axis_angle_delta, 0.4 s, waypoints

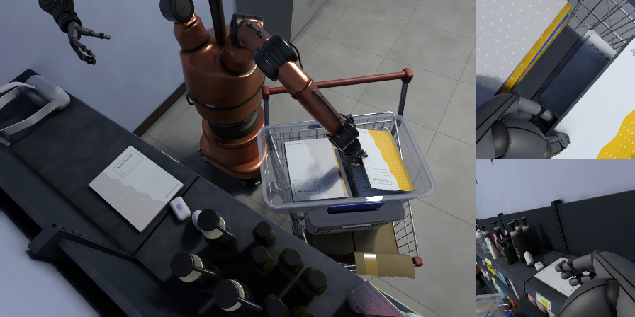R 433 -90 1265, -35 84 -40, 91 40 5, 81, tips 13 -10 103, 18 89 104, 3 90 105, -11 90 102. L 134 736 907, -58 70 -42, -25 33 91, 1, tips 13 -42 102, 18 -56 105, 4 -56 105, -11 -56 102. Camera 736 710 1757, -36 -36 -86, -57 81 -10

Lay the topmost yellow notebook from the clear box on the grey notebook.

right position: 0.0 0.0 0.0; index: 0.0 0.0 0.0; ring: 0.0 0.0 0.0
left position: 1.1 -1.2 8.4; rotation: 0.98 0.17 0.13 2.5; gripper: 0.0; thumb: 0.3 -2.0 -1.2; index: -0.1 1.4 -0.5; middle: 0.0 0.9 -0.4; ring: 0.0 0.3 -0.1
